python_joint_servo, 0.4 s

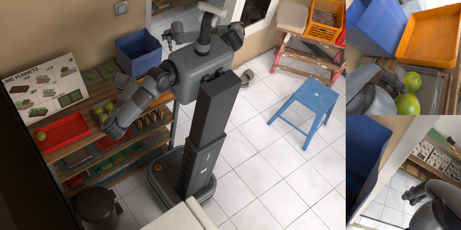R joints 35 56 -63 105 25 -67 83, 574 -207 138, -8 3 -100, 96 -28 -9, 96, tips 17 -13 122, 29 104 124, 6 107 125, -13 40 67. L joints -22 67 -24 139 37 -58 10, 329 251 133, -19 18 -97, -75 61 26, 40, tips 17 -17 123, 26 -75 125, 6 -74 125, -14 -43 56. Torso joints 863. Base. Camera -754 814 1726, 43 -37 -82, -57 -82 7
right.servo_j([0.617, 0.970, -1.105, 1.836, 0.432, -1.174, 1.446])
right.gripper.move(0.096)
right.move_thumb(0.017, -0.013, 0.122)
right.move_index(0.029, 0.104, 0.124)
right.move_middle(0.006, 0.107, 0.125)
right.move_ring(-0.013, 0.040, 0.067)
left.servo_j([-0.386, 1.176, -0.415, 2.426, 0.638, -1.004, 0.177])
left.gripper.move(0.040)
left.move_thumb(0.017, -0.017, 0.123)
left.move_index(0.026, -0.075, 0.125)
left.move_middle(0.006, -0.074, 0.125)
left.move_ring(-0.014, -0.043, 0.056)
torso.move(0.863)
base.move(0.000, 0.000, 0.000)

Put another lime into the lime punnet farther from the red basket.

right.move_thumb(0.017, -0.012, 0.122)
right.move_index(0.029, 0.106, 0.124)
right.move_middle(0.006, 0.106, 0.125)
left.servo_j([-0.290, 1.101, -0.575, 2.280, 0.620, -0.939, 0.049])
left.gripper.move(0.026)
left.move_thumb(0.018, -0.030, 0.122)
left.move_index(0.026, -0.069, 0.124)
left.move_middle(0.006, -0.067, 0.123)
left.move_ring(-0.013, -0.043, 0.056)
